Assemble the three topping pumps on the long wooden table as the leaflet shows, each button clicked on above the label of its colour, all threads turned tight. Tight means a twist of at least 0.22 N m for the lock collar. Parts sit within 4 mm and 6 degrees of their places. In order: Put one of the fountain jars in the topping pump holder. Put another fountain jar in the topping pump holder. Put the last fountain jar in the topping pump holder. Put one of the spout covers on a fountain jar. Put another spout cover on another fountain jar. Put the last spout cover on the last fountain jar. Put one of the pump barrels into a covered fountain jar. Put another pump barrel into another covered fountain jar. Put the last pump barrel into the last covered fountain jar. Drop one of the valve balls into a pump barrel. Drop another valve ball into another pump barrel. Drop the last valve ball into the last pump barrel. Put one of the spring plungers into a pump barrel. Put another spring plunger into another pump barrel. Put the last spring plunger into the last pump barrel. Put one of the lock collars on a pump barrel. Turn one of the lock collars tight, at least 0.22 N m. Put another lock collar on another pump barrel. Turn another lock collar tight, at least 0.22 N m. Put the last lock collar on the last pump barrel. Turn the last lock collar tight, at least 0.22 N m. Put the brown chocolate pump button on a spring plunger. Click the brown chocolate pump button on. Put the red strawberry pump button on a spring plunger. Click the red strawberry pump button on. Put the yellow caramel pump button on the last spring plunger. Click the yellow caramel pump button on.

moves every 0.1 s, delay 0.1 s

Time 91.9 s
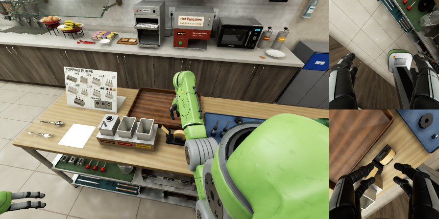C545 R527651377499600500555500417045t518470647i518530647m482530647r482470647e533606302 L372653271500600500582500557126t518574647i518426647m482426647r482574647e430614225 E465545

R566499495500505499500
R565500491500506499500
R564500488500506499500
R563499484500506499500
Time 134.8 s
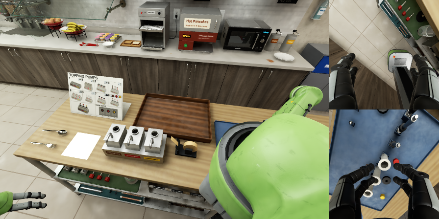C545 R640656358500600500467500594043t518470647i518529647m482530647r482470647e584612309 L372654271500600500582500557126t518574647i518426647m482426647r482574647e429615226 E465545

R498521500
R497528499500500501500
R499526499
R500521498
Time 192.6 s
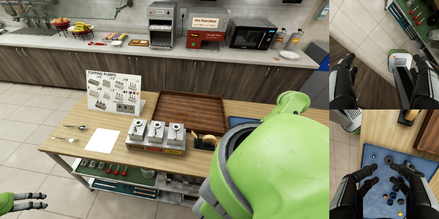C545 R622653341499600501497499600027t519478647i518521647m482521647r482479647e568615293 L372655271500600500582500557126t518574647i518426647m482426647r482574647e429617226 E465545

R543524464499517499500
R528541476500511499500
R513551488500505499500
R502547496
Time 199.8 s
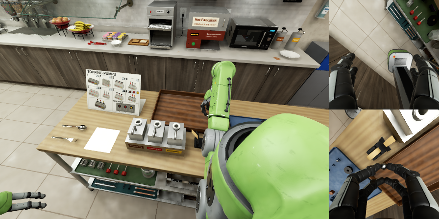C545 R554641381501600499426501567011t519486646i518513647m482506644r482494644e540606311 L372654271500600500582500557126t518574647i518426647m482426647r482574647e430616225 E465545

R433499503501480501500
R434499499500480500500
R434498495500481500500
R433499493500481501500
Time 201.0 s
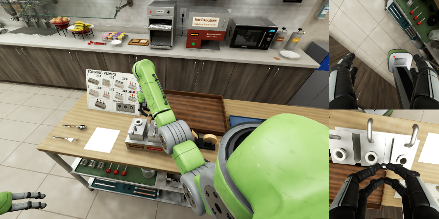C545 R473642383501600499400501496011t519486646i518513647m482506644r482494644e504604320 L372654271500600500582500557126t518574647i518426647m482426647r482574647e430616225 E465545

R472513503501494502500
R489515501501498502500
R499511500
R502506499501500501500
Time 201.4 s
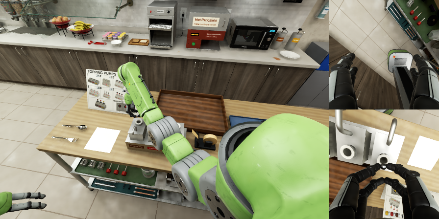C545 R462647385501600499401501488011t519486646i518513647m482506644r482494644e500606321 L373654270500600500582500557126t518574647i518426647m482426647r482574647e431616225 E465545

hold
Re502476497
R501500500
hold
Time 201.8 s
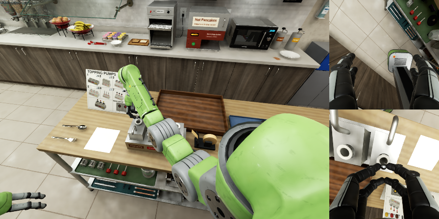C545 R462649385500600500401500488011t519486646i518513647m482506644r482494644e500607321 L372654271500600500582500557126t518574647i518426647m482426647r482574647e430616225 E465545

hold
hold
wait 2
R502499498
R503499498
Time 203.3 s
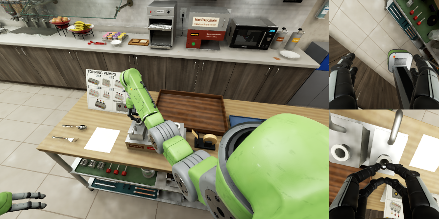C545 R462654385500600500401500488011t519486646i518513647m482506644r482494644e500611321 L372654271500600500582500557126t518574647i518426647m482426647r482574647e430616225 E465545

hold
R501500499
hold
hold
hold
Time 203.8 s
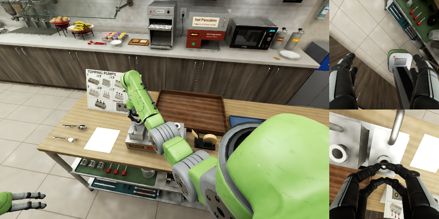C545 R462655385500600500401500488011t519486646i518513647m482506644r482494644e501611321 L372654271500600500582500557126t518574647i518426647m482426647r482574647e430616225 E465545

Rt500505498i500493497m500497498r500503498
Rt500501500i500499500m500499500r500501500
Rt500499500i500501500m500501500r500499500
Rt500498500i500501500m500502500r500498500
Rt500498500i500502500m500502500r500498500
Rt500497500i500502500m500503500r500497500
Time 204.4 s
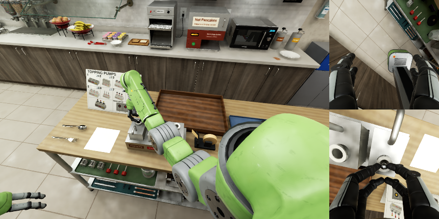C545 R462655385500600500401500488015t519484647i518515647m482508644r482492644e501611321 L372654271500600500582500557126t518574647i518426647m482426647r482574647e430616225 E465545

Rt500497500i500504500m500506501r500494501
Rt500498500m500507502r500492502
Rm500507502r500493502
Rm500505502r500494502
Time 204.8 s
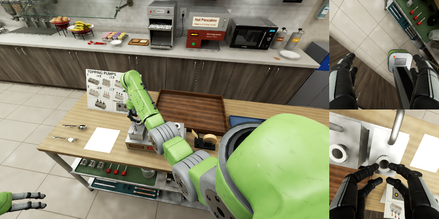C545 R462655385500600500401500488022t519481647i518519647m482514645r482486645e501611321 L372654271500600500582500557126t518574647i518426647m482426647r482574647e430616225 E465545

R506495497500501500500m500504501
R515487494500503500500
R531485490500506500500
R548490485500509500500
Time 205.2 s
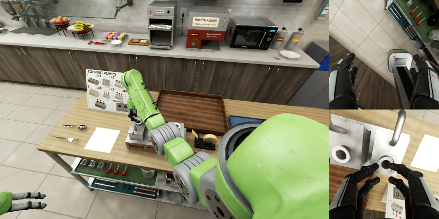C545 R466652384500600500400500491022t519481647i518519647m482519647r482482647e504612318 L372654270500600500582500557126t518574647i518426647m482426647r482574647e431616225 E465545

R560496481499512500500
R564498480499513500500
R564499483499514500500
R565501487499515499500
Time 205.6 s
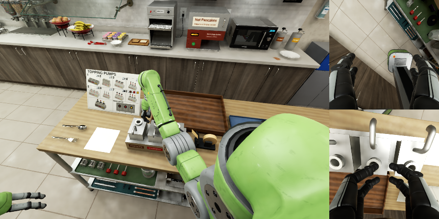C545 R489650377499600501400499507022t519481647i518519647m482519647r482482647e518616308 L372653271500600500582500557126t518574647i518426647m482426647r482574647e430616225 E465545

R566501492499516499500
R566500497499517499500
R566500500499518499500
R566500500499519499500
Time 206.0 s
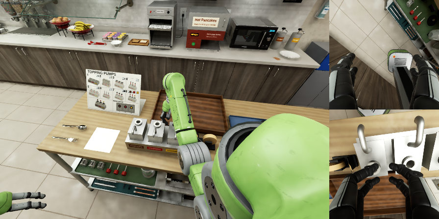C545 R512651375499600501404499527022t519481647i518519647m482519647r482482647e526617304 L372654271500600500582500557126t518574647i518426647m482426647r482574647e430616226 E465545

R567500499499520499500
R567499498500520499500
R566500495500519499500
R565500491500519499500
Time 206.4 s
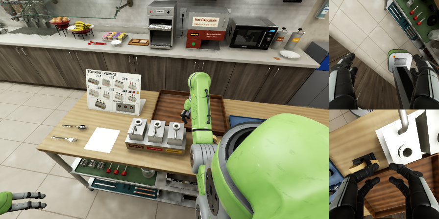C545 R542651375499600500416499555022t519481647i518519647m482519647r482482647e538616303 L372654271500600500582500557126t518574647i518426647m482426647r482574647e430616226 E465545

R564499487500520499500
R563499484500520499500
R562499480500519499500
R561499476500519499500
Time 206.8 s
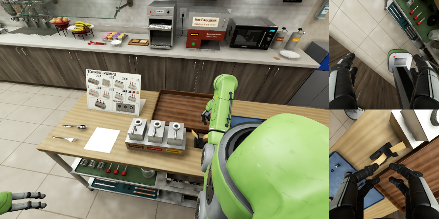C545 R569651369499600500435499576022t519481647i518519647m482519647r482482647e547616301 L372654271500600500582500557126t518574647i518426647m482426647r482574647e430616226 E465545

R559499473500519499500
R557499469500519499500
R555499466500519499500
R553499462499519500500
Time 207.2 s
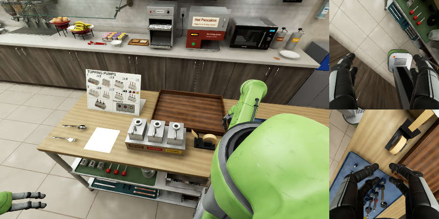C545 R593651358499600501458499591022t519481647i518519647m482519647r482482647e555616297 L372653271500600500582500557126t518574647i518426647m482426647r482574647e429616226 E465545

R552499460499519500500
R551499459500519499500
R553499461500519499500
R555499466500517499500
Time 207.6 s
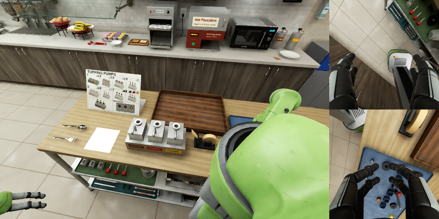C545 R614651343499600501484499599022t519481647i518519647m482519647r482482647e564616292 L372654271500600500582500557126t518574647i518426647m482426647r482574647e429616226 E465545

R558500471499516499500
R560501475499515499500
R558508478500513499500
R553521481500512499500
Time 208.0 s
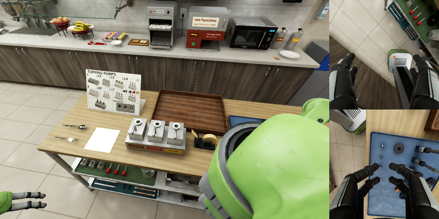C545 R638651331499600500506501600022t519481647i518519647m482519647r482482647e580615293 L372654271500600500582500557126t518574647i518426647m482426647r482574647e429616226 E465545

R540536485500509499500
R522546492501505498500
R506546497
R499537500
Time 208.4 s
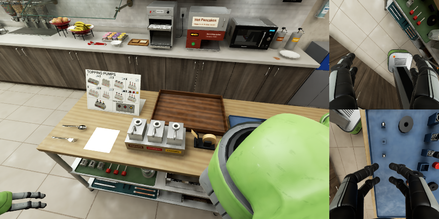C545 R652667326498600500517501598022t519481647i518519647m482519647r482482647e585622292 L371653271500600500582500557126t518574647i518426647m482426647r482574647e428616226 E465545

R498525500
R498515501
R499508500
hold
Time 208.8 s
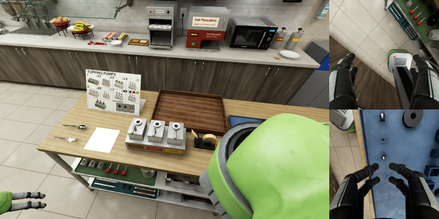C545 R652677326500600500517500599022t519481647i518519647m482519647r482482647e584625291 L372654271500600500582500557126t518574647i518426647m482426647r482574647e429616226 E465545

R500501499500500500500
hold
hold
hold
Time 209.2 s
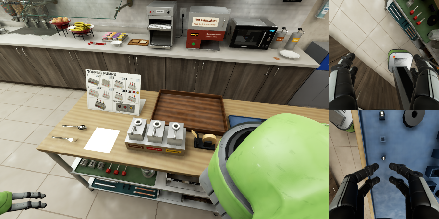C545 R652677326500600500517500599022t519481647i518519647m482519647r482482647e584625291 L372654271500600500582500557126t518574647i518426647m482426647r482574647e429616226 E465545

hold
R499499499
R498499499
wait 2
R499499499
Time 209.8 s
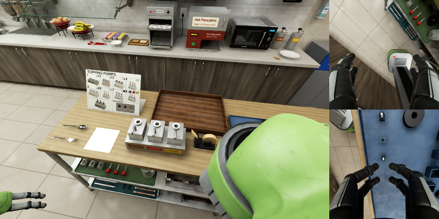C545 R651677327500600500517500599022t519481647i518519647m482519647r482482647e584625291 L372653271500600500582500557126t518574647i518426647m482426647r482574647e429616226 E465545

hold
R499501499t500498500i500502500m500502500r500497500
R500511498m500503500
R500523497
R500531497
R500532498
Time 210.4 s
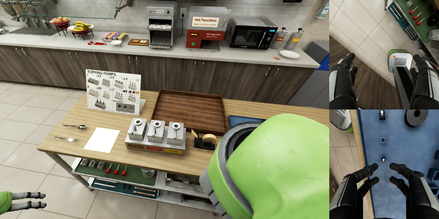C545 R651684326500600500517500599026t519479647i518521647m482521647r482479647e584627291 L372654271500600500582500557126t518574647i518426647m482426647r482574647e429616226 E465545

R500526498
R499517498
R500510499
R499506499
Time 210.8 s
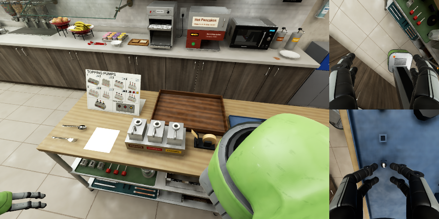C545 R651694326500600500517500599026t519479647i518521647m482522647r482479647e583628291 L372653271500600500582500557126t518574647i518426647m482426647r482574647e429616226 E465545

hold
hold
hold
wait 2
Rt500505500i500494499m500495500r500505500
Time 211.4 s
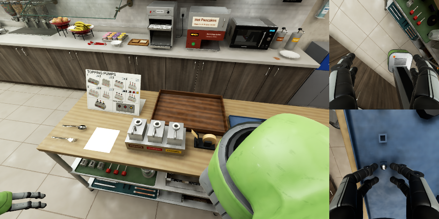C545 R651695326500600500517500599026t519479647i518521647m482522647r482479647e583628291 L372653271500600500582500557126t518574647i518426647m482426647r482574647e429616226 E465545

hold
Rt500505500i500494500m500495500r500505500
Rt500505500i500495500m500495500r500505500
Rm500495500r500505500
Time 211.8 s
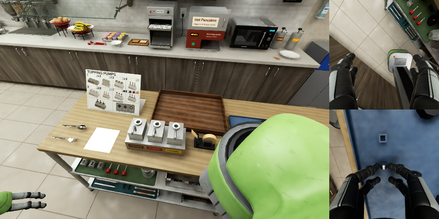C545 R651695326500600500517500599014t519485647i518515647m482516647r482484647e583628291 L372653271500600500582500557126t518574647i518426647m482426647r482574647e429616226 E465545

Rt500506498i500491497m500491497r500509497
Rt500514493i500480490m500481491r500519491
Rt500518491i500475487m500478488r500522488
Rt500514493i500479489m500488493r500512493
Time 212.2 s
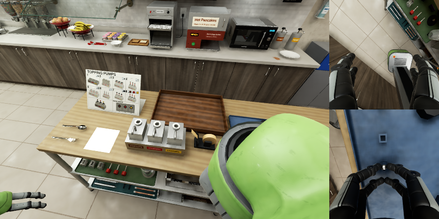C545 R651695326500600500517500599010t519487646i518513646m482506643r482495643e583628291 L372653271500600500582500557126t518574647i518426647m482426647r482574647e429616226 E465545

Rt500514494i500479491m500489495r500511495
R500492499i500480491
R500478499
R500461498r500510495
R500447499t500513495i500481492m500490496r500510496
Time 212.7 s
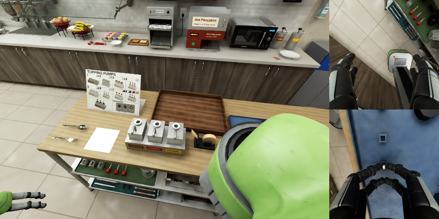C545 R651689326500600500517500599010t519487646i518513646m482506643r482495643e583628290 L372653271500600500582500557126t518574647i518426647m482426647r482574647e429616226 E465545

R500437499m500491496r500509496
R500433499i500482492
R497433501t499512495i500483493m500492497r500508497
R493434504500498501500t499510496i500485494m500494498r500506498
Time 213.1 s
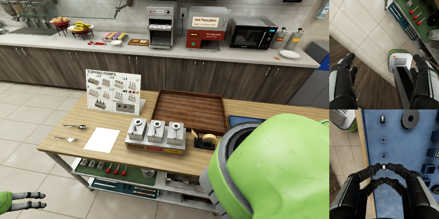C545 R651665326501600500517500599010t519487647i518513646m482506643r482494643e585620292 L372654271500600500582500557126t518574647i518426647m482426647r482574647e429616226 E465545

R482440512500494501500i500486495m500495498r500505498
R467453521500489501500t500509496i500487495m500496498r500504498
R453470528499485501500t500508497i500488496m500497499r500503499
R446486533499483501500t500507497i500489496m500498499r500502499
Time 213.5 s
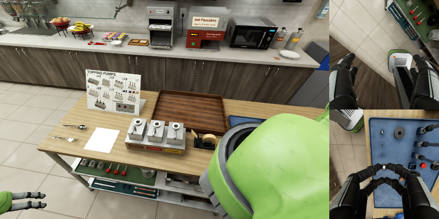C545 R642643333501600501506499600011t518487647i518514647m482506644r482494644e579608295 L372653271499600500582500557126t518574647i518426647m482426647r482574647e429616226 E465545

R444496537499482501500
R445499539500481501500i500490496m500498499r500502499
R447499540500480501500m500499499r500501499
R448500540500480501500
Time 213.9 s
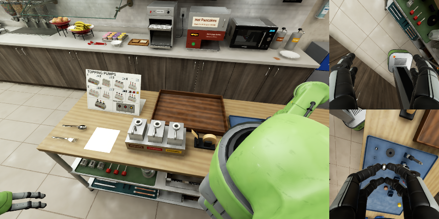C545 R620641348501600500481500598011t518487647i518514647m482507644r482494644e567607299 L372654271500600500582500557126t518574647i518426647m482426647r482574647e429616226 E465545

R447500540500479501500m500498499r500502499
R445499538500479501500i499488495m500497499r500503499
R444498535501479501500t501508497i499487495m500496499r500504499
R442499532501480501500i499487495m500495498r500505498
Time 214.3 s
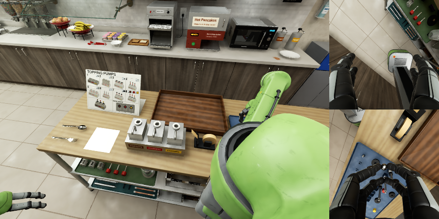C545 R601641363501600499456501590011t518487647i518514647m482507644r482493644e560606304 L372653271500600500582500557126t518574647i518426647m482426647r482574647e429616226 E465545

R440499528500480501500t500509497i499487495r500504498
R439499525500480500500t500508497i499488495m500496498
R438498521501479500500
R437499517501479501500t500507497i499489496m500498499r500502499
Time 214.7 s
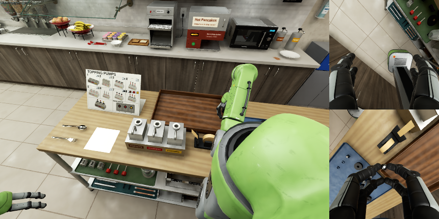C545 R574641377501600500430501571011t519487647i518514647m482507644r482494644e548606309 L372654271500600500582500557126t518574647i518426647m482426647r482574647e430616226 E465545

R436499514500479501500i499490496
R434499510500480501500i499490496
R434499507500480501500i499490496
R433499503500480501500i499489496
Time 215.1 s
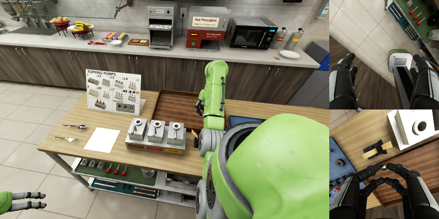C545 R547641382501600500412501548011t519487647i518514647m482507644r482494644e537606311 L372654271500600500582500557126t518574647i518426647m482426647r482574647e430616225 E465545

R434499500500480501500i499489496
R434499498501480501500t500508497i499489496r500503499
R434499496501480501500i499489496
R433499495500480501500i499489496
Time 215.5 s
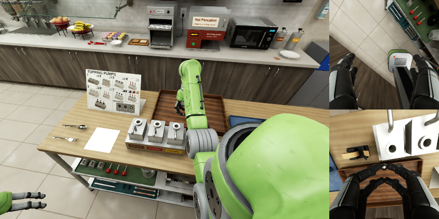C545 R520641383501600500402500521011t519487647i518514647m482507644r482494644e527606311 L372654271500600500582500557126t518574647i518426647m482426647r482574647e430616225 E465545

R436500494500481501500i499489496
R440503494500482501500
R454508495500486501500
R472514497500491501500
